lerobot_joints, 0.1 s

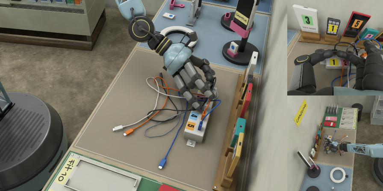R joints -42 72 -46 92 10 -26 123, 1000 93 69, 89 -16 -43, -9 -98 17, 9, tips 0 -18 159, 30 95 177, 0 14 161, -30 95 176. Torso joints 521. Camera 1022 -598 721, -23 64 -73, 94 33 -1
{"j1.pos": -42.0, "j2.pos": 72.1, "j3.pos": -46.0, "j4.pos": 92.2, "j5.pos": 9.8, "j6.pos": -25.7, "j7.pos": 123.4, "grip.pos": 6, "thumb_x.pos": 0.0, "thumb_y.pos": -18.1, "thumb_z.pos": 159.1, "index_x.pos": 30.3, "index_y.pos": 94.9, "index_z.pos": 176.6, "middle_x.pos": 0.0, "middle_y.pos": 14.0, "middle_z.pos": 160.6, "ring_x.pos": -30.3, "ring_y.pos": 94.8, "ring_z.pos": 176.0, "t1.pos": 521.4}

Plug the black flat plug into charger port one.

{"j1.pos": -42.1, "j2.pos": 72.4, "j3.pos": -46.1, "j4.pos": 92.0, "j5.pos": 10.2, "j6.pos": -26.0, "j7.pos": 123.4, "grip.pos": 0, "thumb_x.pos": 0.0, "thumb_y.pos": 2.6, "thumb_z.pos": 145.6, "index_x.pos": 30.3, "index_y.pos": 94.9, "index_z.pos": 176.7, "middle_x.pos": 0.0, "middle_y.pos": -17.5, "middle_z.pos": 138.0, "ring_x.pos": -30.3, "ring_y.pos": 94.5, "ring_z.pos": 176.2, "t1.pos": 521.4}
